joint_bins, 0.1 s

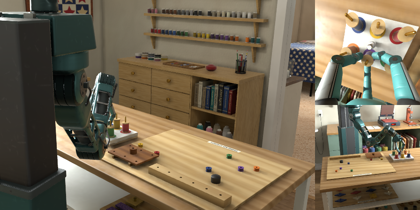R joints -19 36 102 24 -85 151, 590 225 911, 27 14 -95, -55 -79 -27, 26, tips 0 -21 151, 18 11 152, -19 11 152. Torso joints 566. Base. Camera -633 -582 1404, 88 39 -27, 42 -91 2

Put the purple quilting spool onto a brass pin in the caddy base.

128 128 128 128 129 128 19 128 126 129 134 130 131 123 130 130 128 128 128 128
